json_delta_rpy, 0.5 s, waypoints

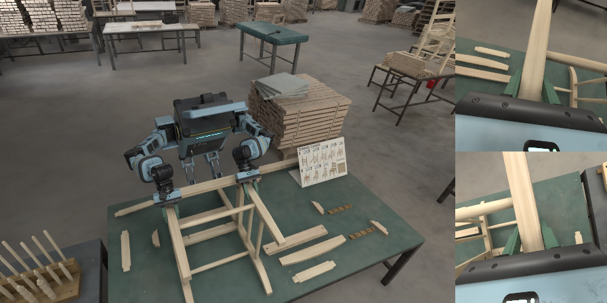R 712 -360 1028, 46 -2 -89, -3 -100 0, 38. L 727 19 1028, 69 -2 -72, -3 -100 0, 38. Base. Camera 1430 -416 1917, -73 32 -61, 39 92 1

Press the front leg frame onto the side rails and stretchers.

{"right": {"position": {"x": -0.1, "y": 0.8, "z": -3.9}, "rotation": {"roll": 0.0, "pitch": 0.6, "yaw": 0.0}, "grip": 0.56}, "left": {"position": {"x": 0.0, "y": 0.6, "z": -4.4}, "rotation": {"roll": 0.0, "pitch": 0.7, "yaw": 0.0}, "grip": 0.56}, "base": {"forward": -0.2, "left": 0.1, "turn_left": 0.0}}
